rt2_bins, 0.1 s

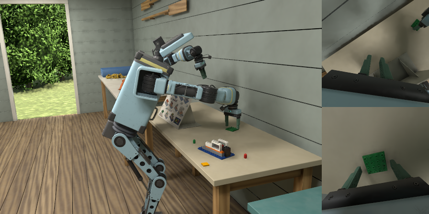R 600 -51 29, 1 -1 -100, -58 82 -1, 82. L 475 291 326, 31 0 -95, -47 -87 -15, 24. Base. Camera 72 -1866 615, 3 97 -23, 100 -4 -4

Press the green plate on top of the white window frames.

0 127 128 125 128 128 128 65 128 128 128 128 128 128 198 128 128 128
